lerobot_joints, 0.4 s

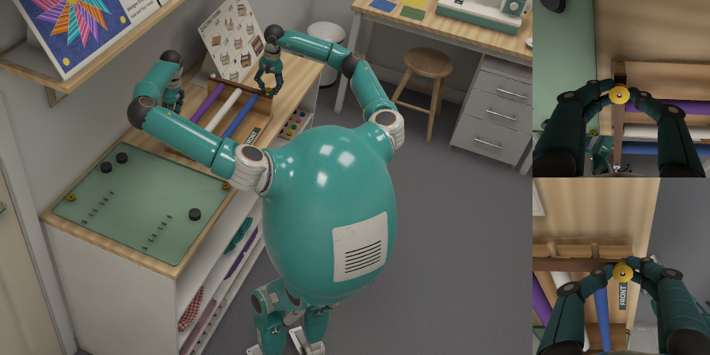R joints 106 42 -66 69 -91 97 4, 596 -104 140, 1 0 -100, -70 -72 -1, 15, tips 0 -17 145, 12 14 147, -12 17 147. L joints 111 72 -86 88 -77 86 -9, 550 285 140, 0 1 -100, 67 -75 -1, 16, tips 0 16 145, 12 -17 146, -12 -16 146. Torso joints 430. Base. Camera -943 758 1403, 62 -36 -70, -43 -90 8
{"right_j1.pos": 106.0, "right_j2.pos": 41.9, "right_j3.pos": -66.0, "right_j4.pos": 69.3, "right_j5.pos": -90.7, "right_j6.pos": 97.3, "right_j7.pos": 4.4, "right_grip.pos": 12, "right_thumb_x.pos": 0.0, "right_thumb_y.pos": -16.8, "right_thumb_z.pos": 144.7, "right_index_x.pos": 11.5, "right_index_y.pos": 14.3, "right_index_z.pos": 146.5, "right_middle_x.pos": -11.5, "right_middle_y.pos": 17.2, "right_middle_z.pos": 146.7, "left_j1.pos": 111.3, "left_j2.pos": 72.3, "left_j3.pos": -86.3, "left_j4.pos": 88.0, "left_j5.pos": -76.5, "left_j6.pos": 85.6, "left_j7.pos": -9.4, "left_grip.pos": 12, "left_thumb_x.pos": 0.0, "left_thumb_y.pos": 16.3, "left_thumb_z.pos": 144.7, "left_index_x.pos": 11.5, "left_index_y.pos": -16.8, "left_index_z.pos": 146.5, "left_middle_x.pos": -11.5, "left_middle_y.pos": -15.9, "left_middle_z.pos": 146.1, "t1.pos": 430.1, "forward.pos": 0.0, "left.pos": 0.0, "turn_left.pos": 0.0}

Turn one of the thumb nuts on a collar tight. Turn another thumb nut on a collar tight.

{"right_j1.pos": 105.7, "right_j2.pos": 41.8, "right_j3.pos": -66.0, "right_j4.pos": 69.6, "right_j5.pos": -91.1, "right_j6.pos": 97.3, "right_j7.pos": 54.3, "right_grip.pos": 0, "right_thumb_x.pos": 0.0, "right_thumb_y.pos": 6.7, "right_thumb_z.pos": 133.8, "right_index_x.pos": 11.5, "right_index_y.pos": -4.7, "right_index_z.pos": 138.5, "right_middle_x.pos": -11.5, "right_middle_y.pos": -2.8, "right_middle_z.pos": 137.6, "left_j1.pos": 108.8, "left_j2.pos": 72.2, "left_j3.pos": -83.1, "left_j4.pos": 88.1, "left_j5.pos": -77.7, "left_j6.pos": 86.9, "left_j7.pos": -60.1, "left_grip.pos": 1, "left_thumb_x.pos": 0.0, "left_thumb_y.pos": -7.4, "left_thumb_z.pos": 132.9, "left_index_x.pos": 11.5, "left_index_y.pos": 3.0, "left_index_z.pos": 138.4, "left_middle_x.pos": -11.5, "left_middle_y.pos": 2.9, "left_middle_z.pos": 138.1, "t1.pos": 431.4, "forward.pos": 0.1, "left.pos": 0.1, "turn_left.pos": 0.0}
